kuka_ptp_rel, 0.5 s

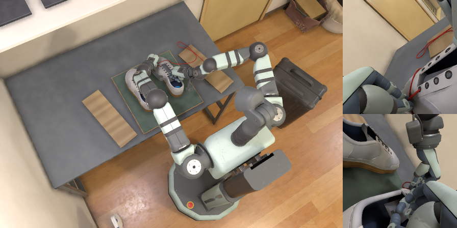R joints 104 27 72 109 46 26 -40, 523 -10 855, 9 10 -99, 88 46 13, 0, tips 15 31 90, 16 48 92, 6 36 63, -8 34 56. L joints 114 -1 5 67 -33 -7 -29, 654 28 846, 12 -21 -97, -65 72 -24, 0, tips 13 -34 106, 14 -43 105, 5 -37 56, -8 -35 50. Torso joints 639. Base. Camera -35 455 2260, 26 -23 -94, -52 -85 6

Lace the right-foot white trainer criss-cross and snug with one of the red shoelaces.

R: PTP_REL {A1 1.42, A2 -0.12, A3 0.55, A4 -0.67, A5 0.92, A6 -1.77, A7 0.44}
L: PTP_REL {A1 0.32, A2 -0.12, A3 -0.01, A4 0.69, A5 0.05, A6 0.40, A7 -0.08}
